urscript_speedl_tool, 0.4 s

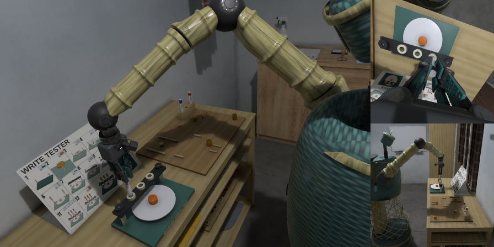R -288 581 655, 1 100 -1, -52 0 -85, 12. Base. Camera 794, -7 53 85, 99 13 0

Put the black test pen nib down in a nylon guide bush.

speedl(in_tool([-0.001, 0.000, 0.024, 0.00, 0.00, 0.00]), a=5)
rq_move(255)
set_base([0.000, 0.000, 0.000])
